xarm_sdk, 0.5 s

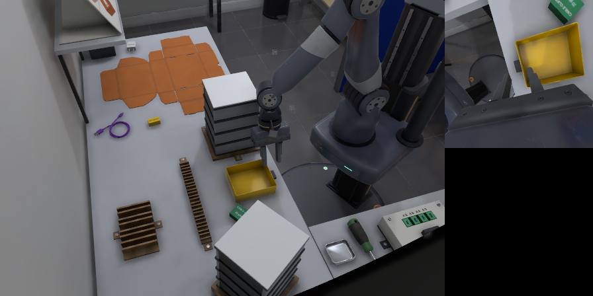R 398 -66 78, 12 29 -95, 93 -38 0, 36. Base. Camera 975 393 969, -42 -51 -76, -77 64 -1
arm.set_servo_cartesian([397.5, -66.4, 78.1, -179.8, -18.4, 67.7])
arm.set_gripper_position(280)
base.move(0.0, 0.0, 0.0)

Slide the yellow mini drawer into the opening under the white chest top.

arm.set_servo_cartesian([398.1, -64.0, 69.6, -180.0, -18.3, 66.8])
base.move(-0.1, 0.0, 0.0)
